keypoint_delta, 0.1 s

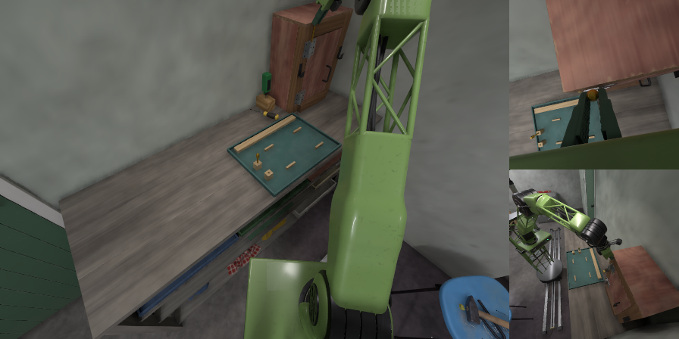R 275 303 1087, -30 88 37, 77 -1 64, 16. Base. Camera 785, 0 78 62, 100 0 0

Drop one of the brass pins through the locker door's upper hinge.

R500518500512500510488501490
